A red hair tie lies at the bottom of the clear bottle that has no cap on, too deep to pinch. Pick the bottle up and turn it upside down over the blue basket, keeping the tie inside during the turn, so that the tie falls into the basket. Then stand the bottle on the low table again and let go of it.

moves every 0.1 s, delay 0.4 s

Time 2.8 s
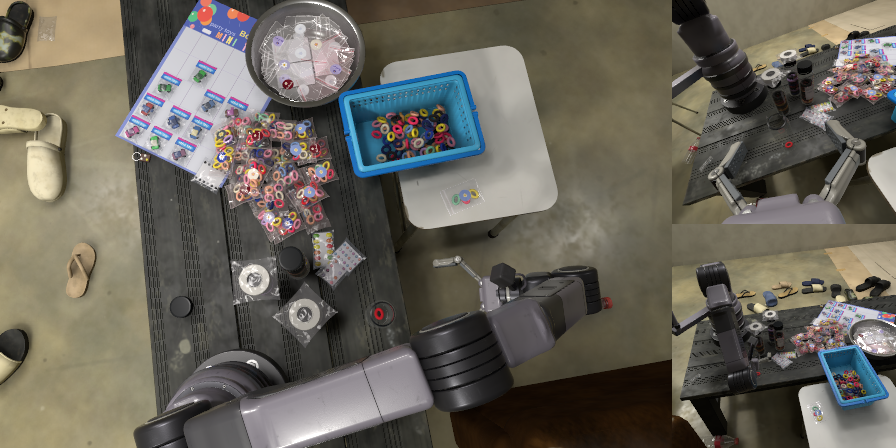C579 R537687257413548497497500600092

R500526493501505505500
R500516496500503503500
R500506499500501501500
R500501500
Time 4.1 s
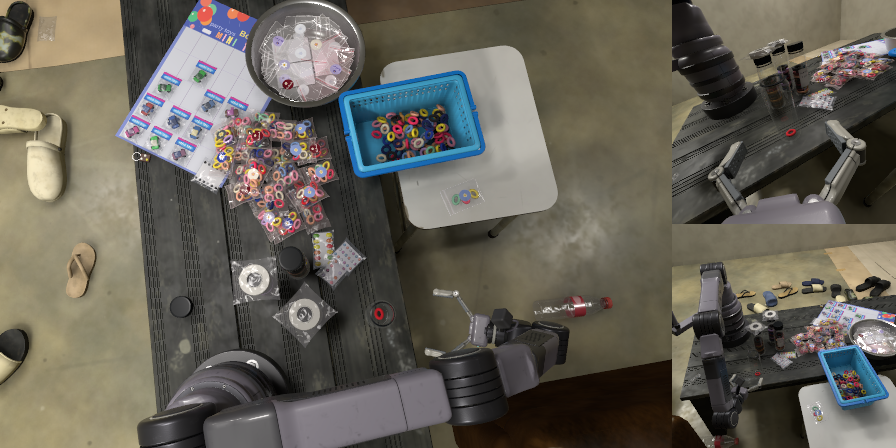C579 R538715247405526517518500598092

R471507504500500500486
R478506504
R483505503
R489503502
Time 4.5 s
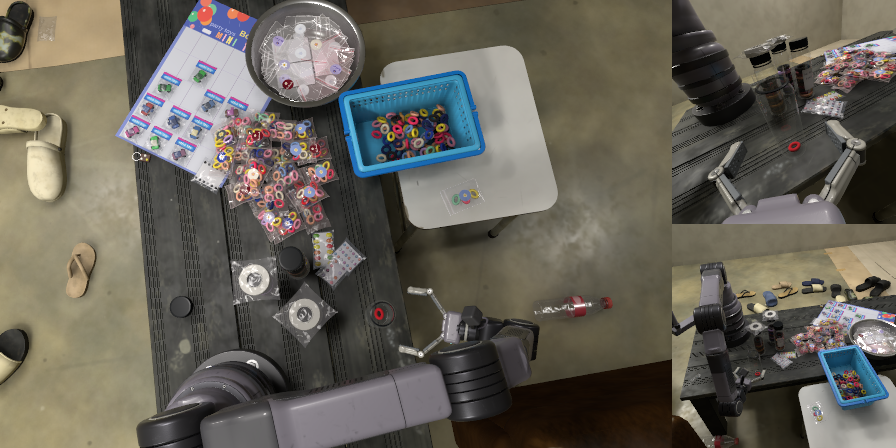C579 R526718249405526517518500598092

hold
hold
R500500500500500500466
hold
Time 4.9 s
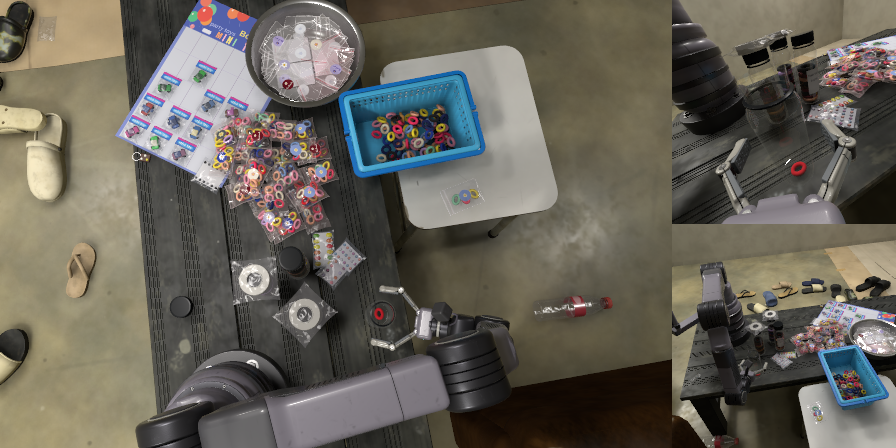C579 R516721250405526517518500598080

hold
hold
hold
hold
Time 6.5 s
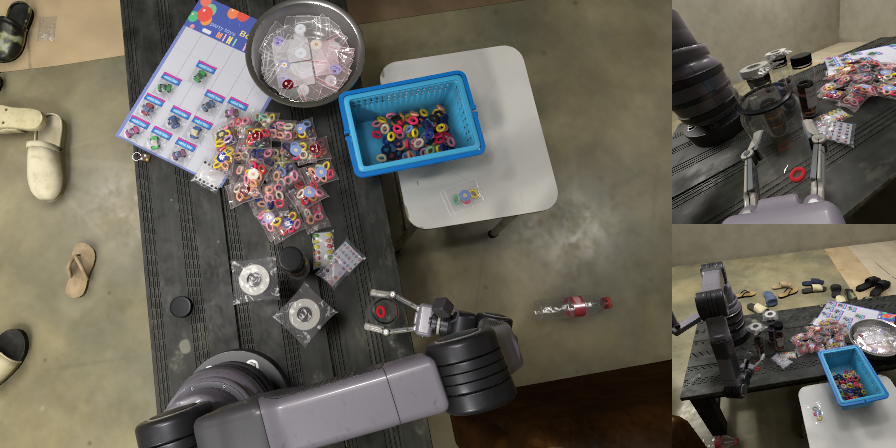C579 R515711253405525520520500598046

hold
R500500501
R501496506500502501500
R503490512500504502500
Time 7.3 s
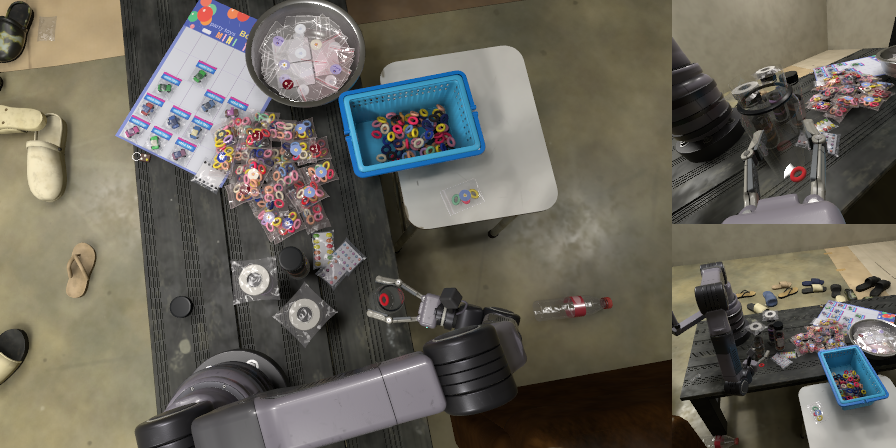C579 R517705258406522527527500596046

R513472547505517505500
R514475549506518504500
R515479550506519503500
R514484550507519503500
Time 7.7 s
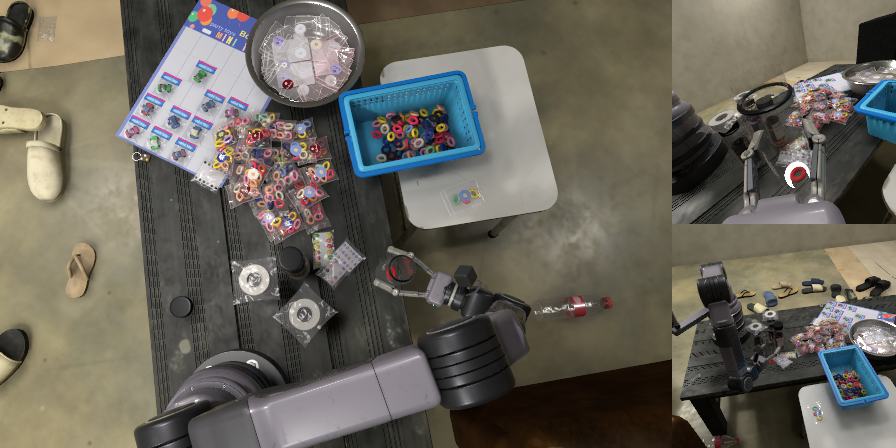C579 R520695271411517542543500590046

R514489550508519502500
R514493550508518501500
R514496550508518500500
R514498549508519499500
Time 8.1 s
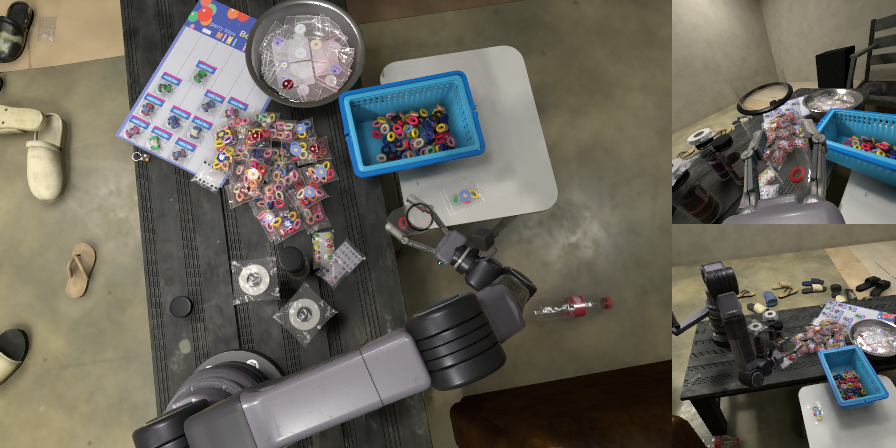C579 R526685292424508564564496576046

R514499547508519498500
R514500547508519497500
R514500547508518497500
R513499546508518496500
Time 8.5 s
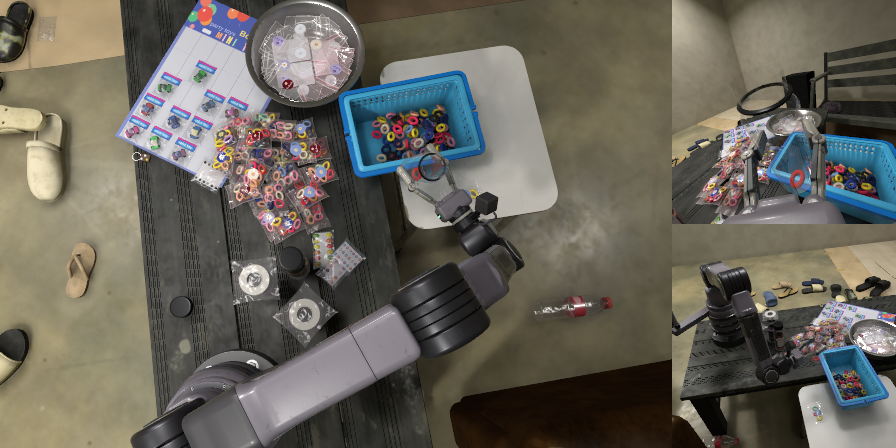C579 R532682313443498582582489557046

R512499541507517493500
R510500534506515489500
R508501527506513486500
R506501519506511484500
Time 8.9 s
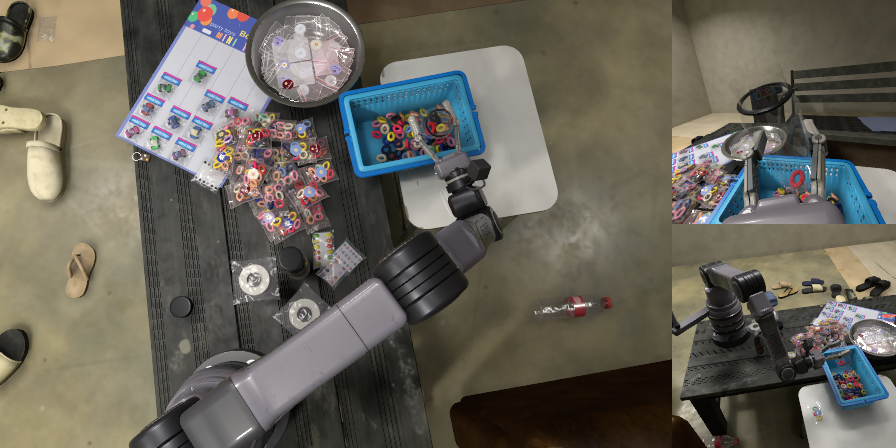C579 R537681333465489593593480532046

R504501511505508482500
R502500506503506482500
R501500502503504481500
R500500501503504480500
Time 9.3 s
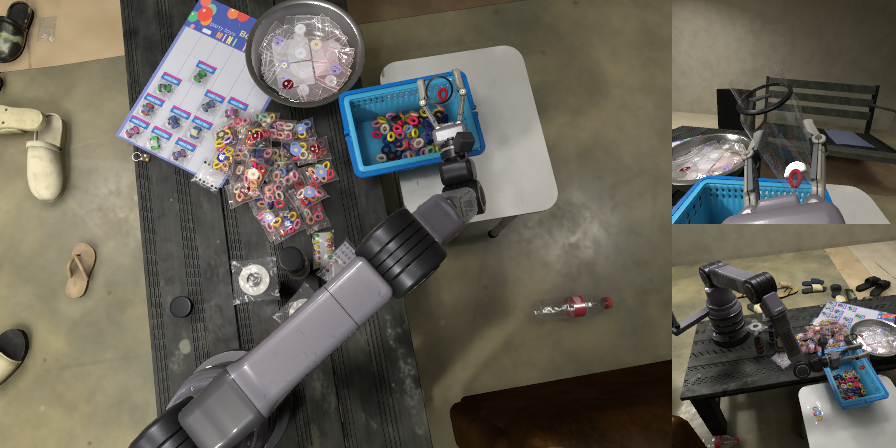C579 R541681346482484597592463511046

R500500500503505474500
R499500500504506467500
R500500500506507458500
R500500500507508451500
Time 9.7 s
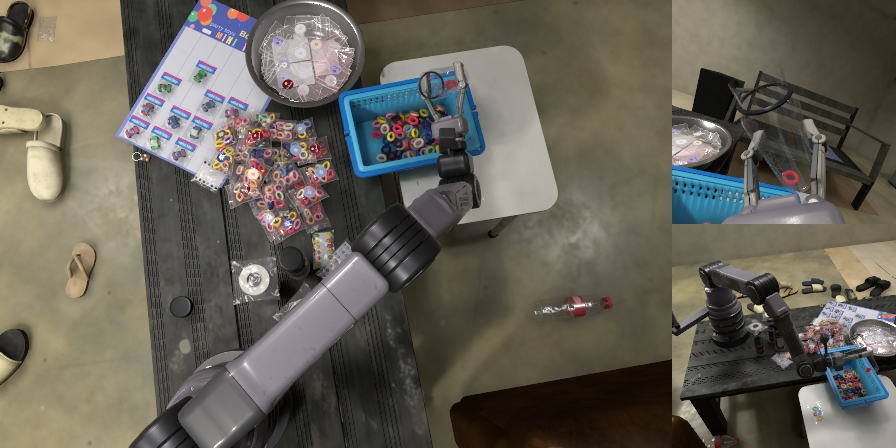C579 R542681348485483597579439501046

R500500500508509447500
R500500500508510446500
R500500500508510445500
R500499500507510446500
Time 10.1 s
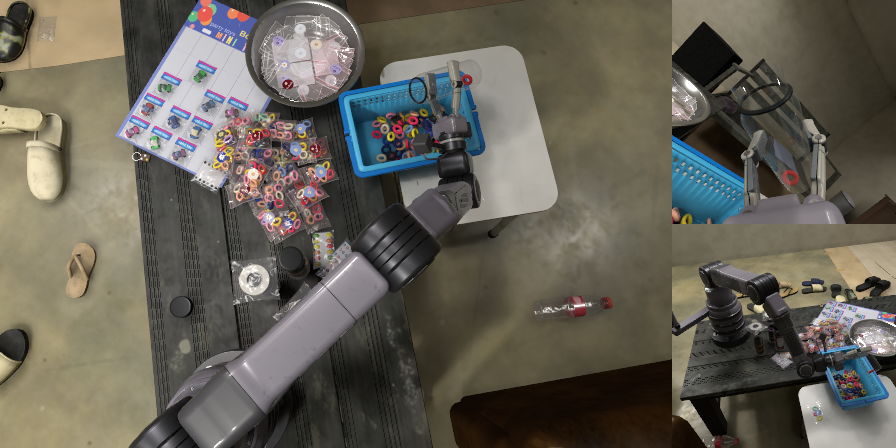C579 R542681348486483597538408489046

R500499500507510446500
R500500500508510445500
R500500500508509446500
R500500500507509448500
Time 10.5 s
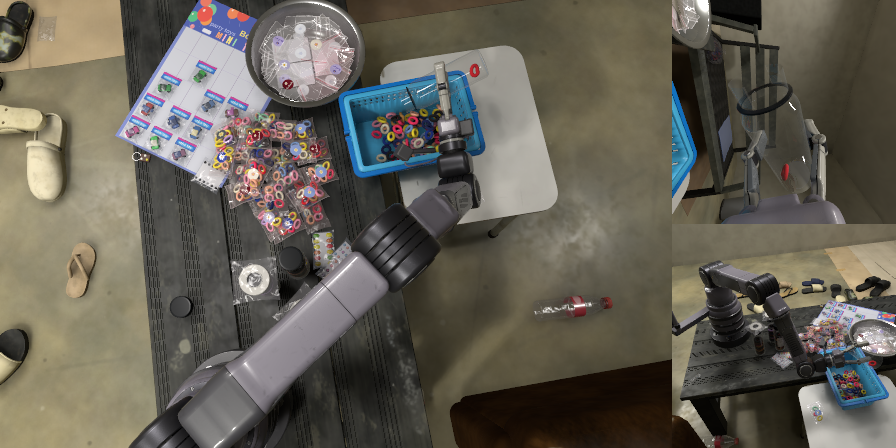C579 R542681348486483597470407479046

R500500500506508459500
R500500500504505474500
R500500500502502487500
hold
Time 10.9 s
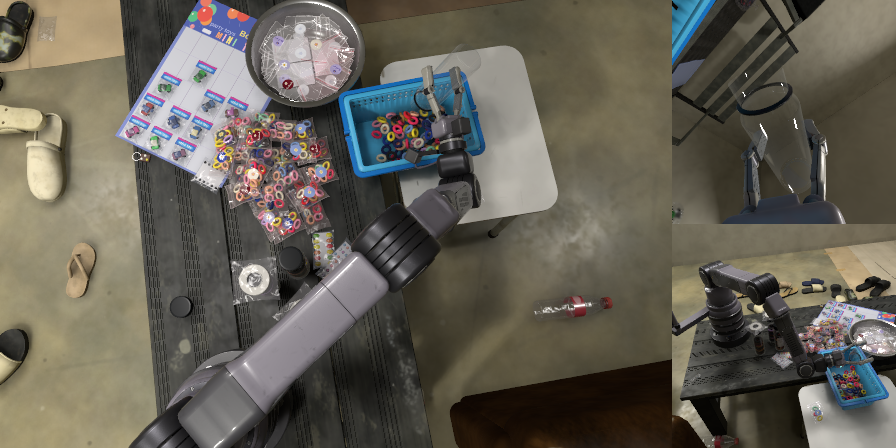C579 R542681348485483597408467480046

hold
hold
R500500500498498513500
R500500500496495528500
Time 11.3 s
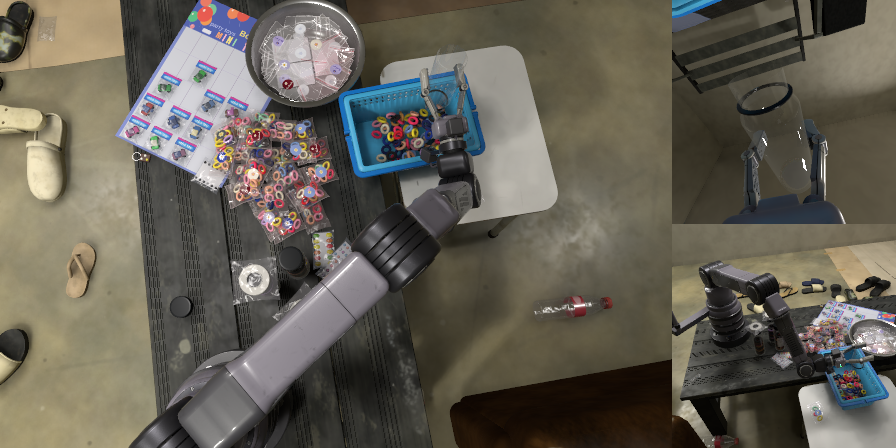C579 R542681348486482597401499485046

R500500500494493542500
R500500500493491550500
R500500500492490554500
R500500500492490555500
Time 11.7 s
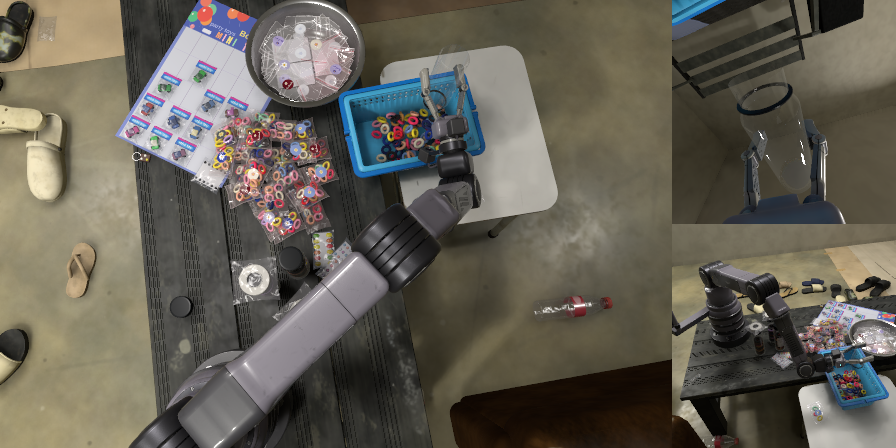C579 R542681348486483597402488483046

R500500500492490555500
R500500500492490556500
R500500500492490556500
R500500500493490555500
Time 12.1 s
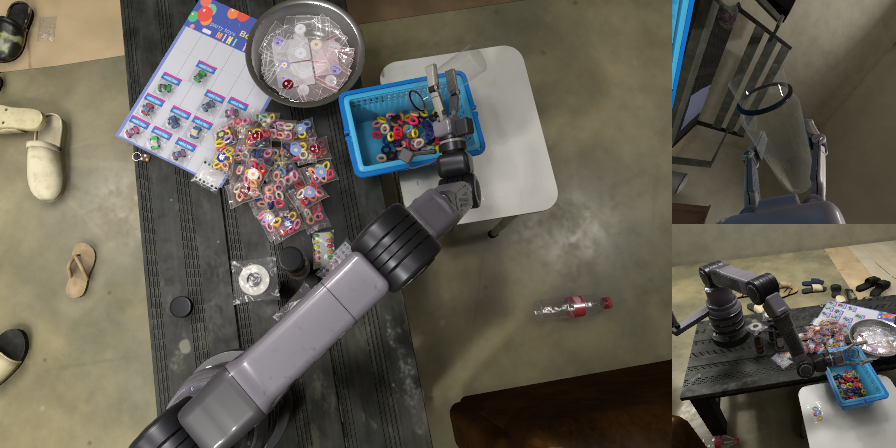C579 R542681348486483597437425478046

R500500500494491549500
R500500499494493541500
R499500497495494531500
R498500494496494523500
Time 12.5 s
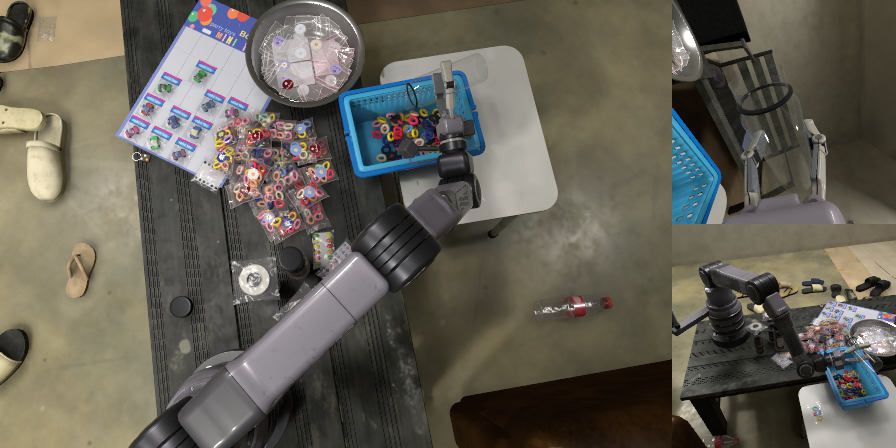C579 R542681348486483598503401483046

R497500488495492518500
R495500481494490516500
R492501474494488514500
R490502468493486512500
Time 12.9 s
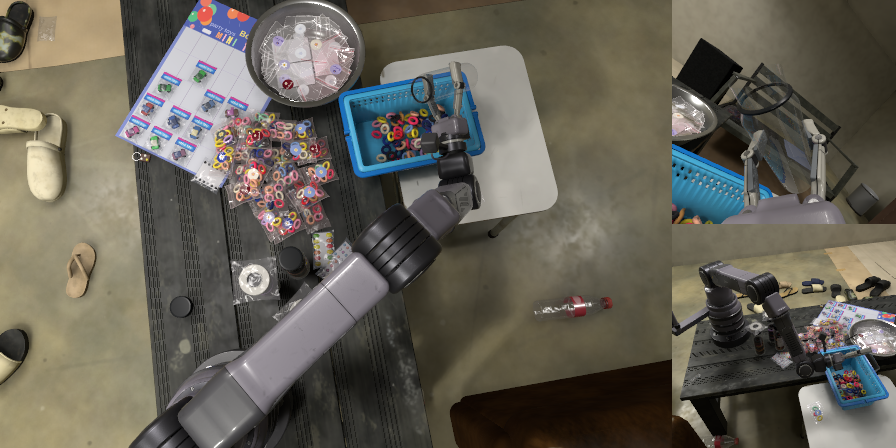C579 R542681347485483597563423496046

R490502465492485511500
R490501463491485510500
R489501463491485510500
R489501463490485509500
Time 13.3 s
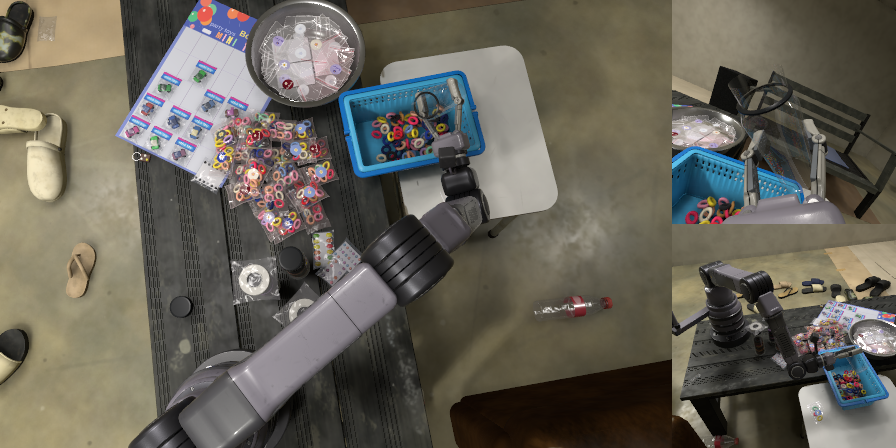C579 R539681339474487596578439513046

R489502463490485509500
R489501461489485508500
R489502461489485508500
R489502461488485507500
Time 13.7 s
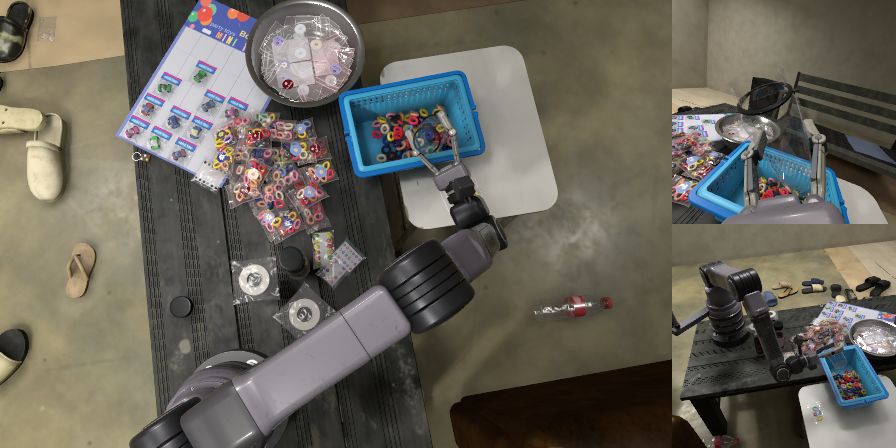C579 R535682323456494589581454537046

R488502460488485506500
R488503458488485505500
R488507457488485504500
R487510455488484502500
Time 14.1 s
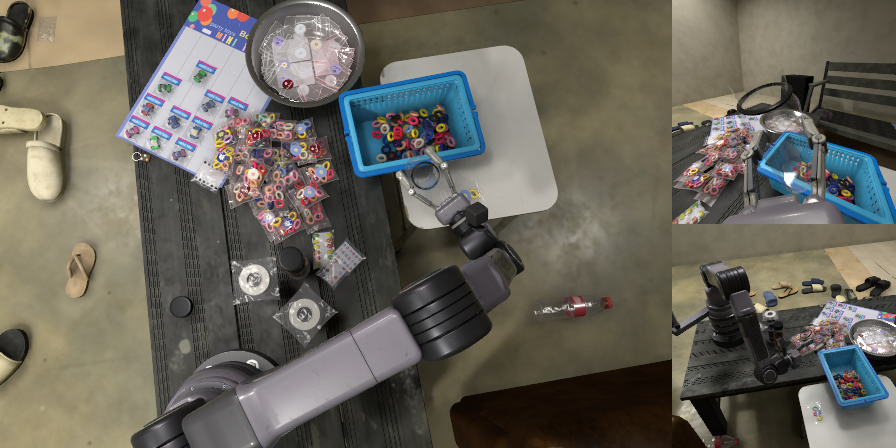C579 R530683307438501578575471560046

R487514453489483500500
R486517451490482499500
R485521450492482497500
R486524449494482496500
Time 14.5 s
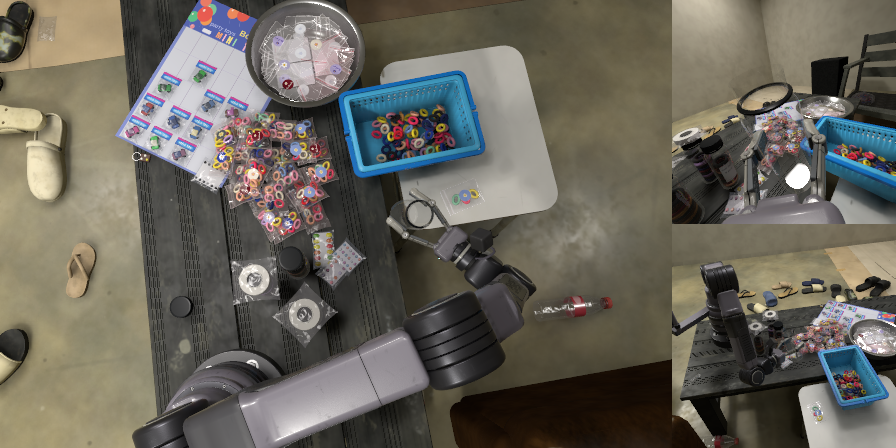C579 R525685289422509563562488578046

R487529452496482495500
R488533456498483495500
R490539468499487495500
R494543480500492497500
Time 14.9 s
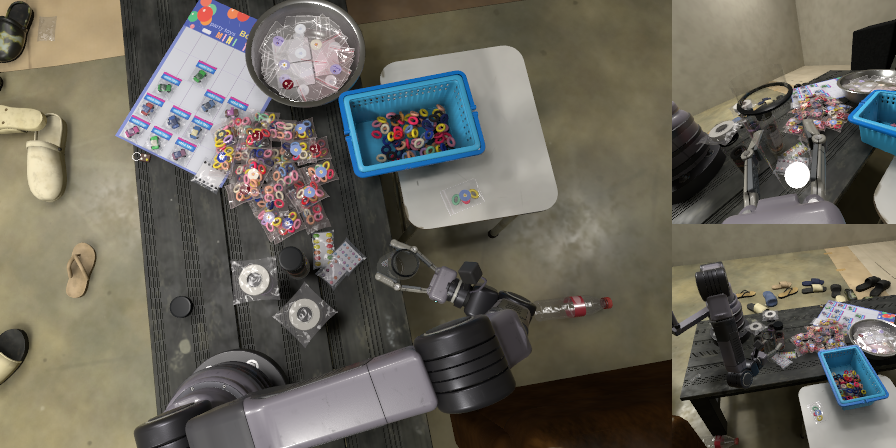C579 R519692268410518540540499592046

R497540490500496498500
R499534496
R500526500
R500519500
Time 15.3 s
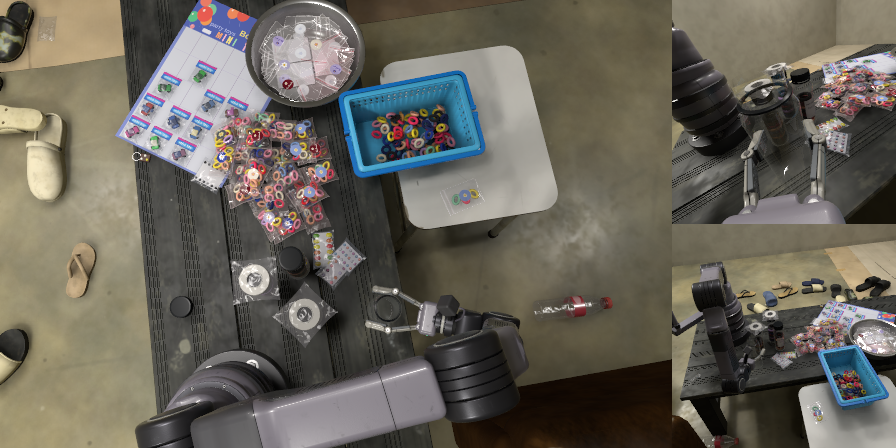C579 R515707252405525520520500598046

R500510500
R500503500
hold
hold
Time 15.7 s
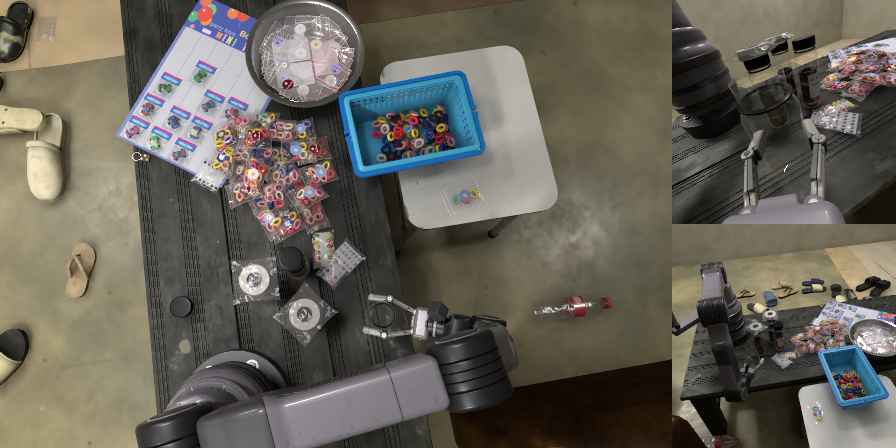C579 R515720250405526517518500598046

R500501500500500500522
hold
hold
R500499501
hold
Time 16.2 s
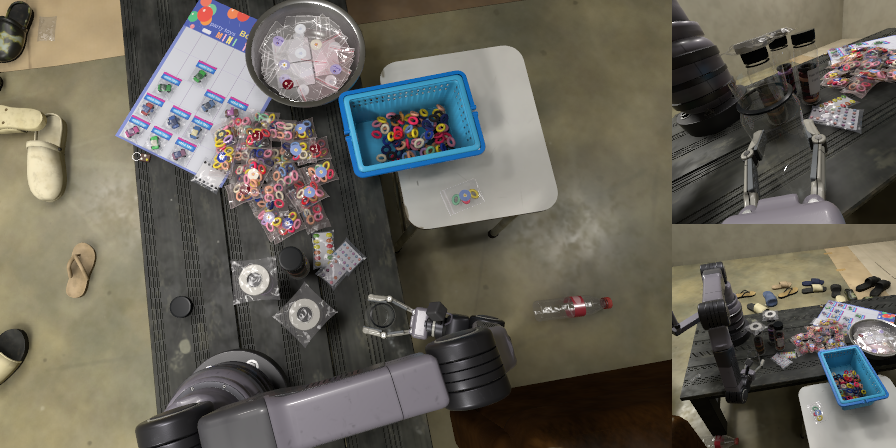C579 R515721250405526517518500598046

hold
R500500500500500500524
hold
R502499499
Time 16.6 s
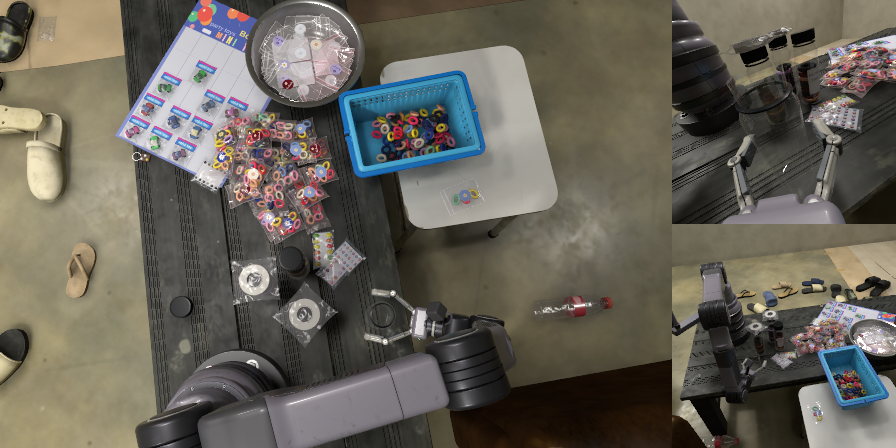C579 R515722250405526517518500598068

R505498499
R511495498
R517492497
R526489495
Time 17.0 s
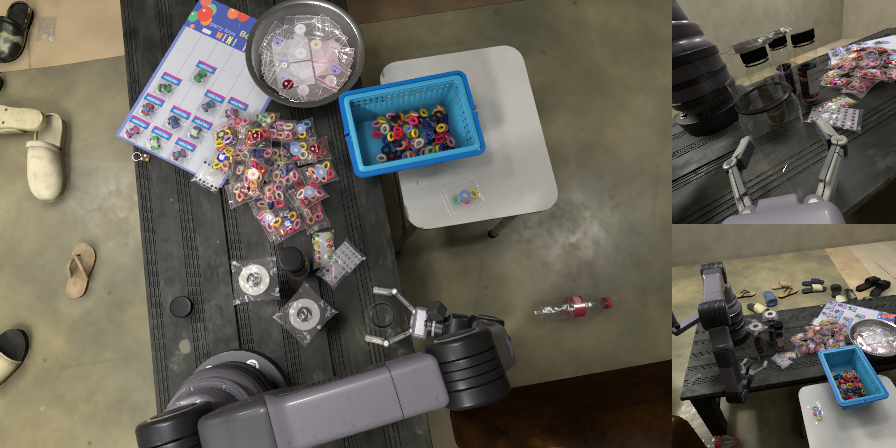C579 R515722250405526517518500598078

R533486494
R535485493
R533486494
R526489495
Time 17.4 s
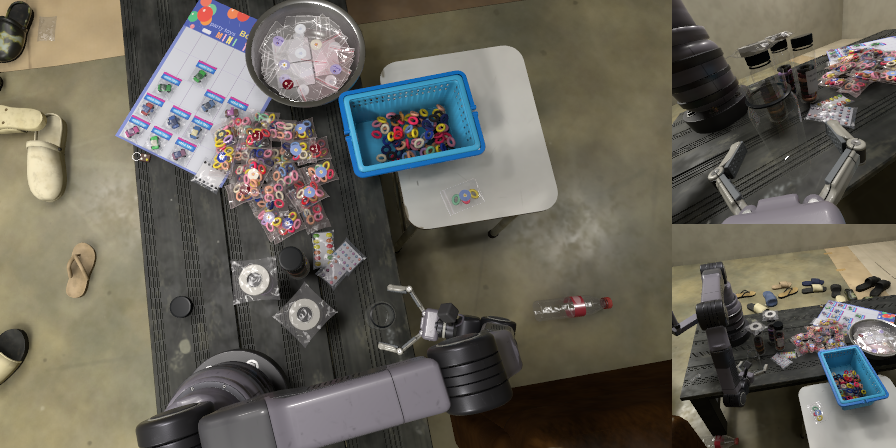C579 R520719249405526517518500598092

R518492496
R511495497
R505498499
hold
